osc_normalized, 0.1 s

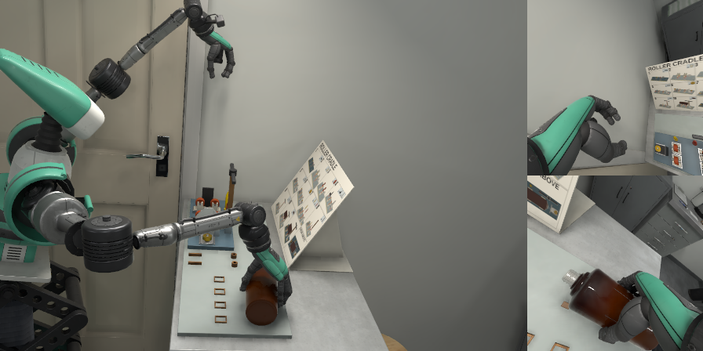R 544 -430 907, -23 11 -97, 89 -36 -26, 77, tips 15 2 125, 21 98 127, 4 89 125, -12 91 121, -27 91 108. L 592 139 1330, 0 0 -100, -93 -37 0, 37, tips 15 -21 124, 24 -73 125, 6 -73 125, -10 -40 66, -22 -39 59. Base. Camera 31 -1465 1648, 40 85 -35, 92 -39 10

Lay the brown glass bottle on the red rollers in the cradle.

[0.000, 0.000, 0.000, 0.000, 0.000, 0.000, -0.21, 0.010, 0.092, -0.038, -0.005, -0.066, 0.002, 0.000, -0.048, -0.013, 0.000, -0.045, 0.000, 0.001, -0.021, 0.007, 0.000, 0.000, 0.000, 0.000, 0.000, 0.000, 0.22, 0.000, 0.000, 0.000, 0.000, 0.000, 0.000, 0.000, 0.000, 0.000, 0.000, 0.000, 0.000, 0.000, 0.000, 0.000, 0.000, 0.000, 0.000]
